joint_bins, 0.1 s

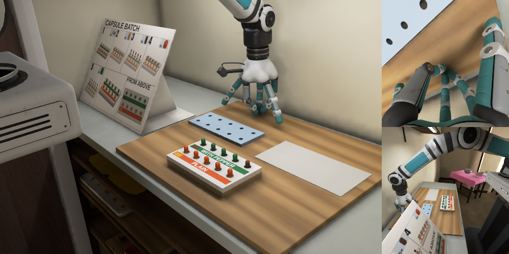R joints -9 70 56 0 53 9, 746 113 31, 0 0 -100, 100 1 0, 7, tips 0 -11 147, 103 -34 138, 6 10 147, -7 10 147, -104 -34 136. Torso joints 807. Base. Camera 2 -589 451, 53 74 -41, 79 -61 -8

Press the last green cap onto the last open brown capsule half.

129 120 137 128 127 127 0 128 128 128 126 129 129 128 128 128 128 128 128 129 128 129 128 128 128 128
